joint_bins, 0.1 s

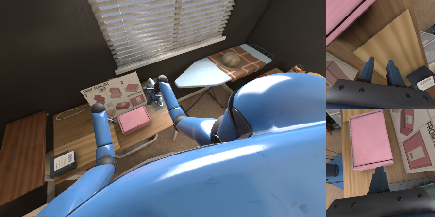R joints 5 23 80 34 -104 92, 570 -140 144, -1 54 -84, 100 2 0, 0. L joints -6 19 84 -16 -108 46, 530 224 101, -7 27 -96, -69 68 24, 34. Torso joints 710. Base. Camera 91 -30 861, 46 -23 -86, -44 -90 0

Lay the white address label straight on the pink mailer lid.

128 128 128 128 128 128 0 129 123 131 114 130 110 92 128 128 128 128
